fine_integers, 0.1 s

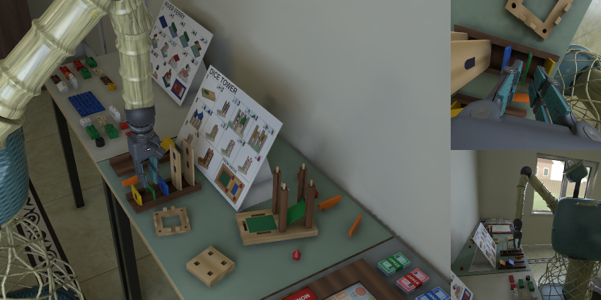R 511 -72 86, 0 0 -100, -99 -12 0, 24. Base. Camera 217 -1400 1140, 31 75 -58, 92 -39 -2
51108,-7240,8596,-23478,20865,-2,2400,0,0,0

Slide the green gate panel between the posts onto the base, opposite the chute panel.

51241,-7333,6878,-23531,20911,82,2400,6,0,4
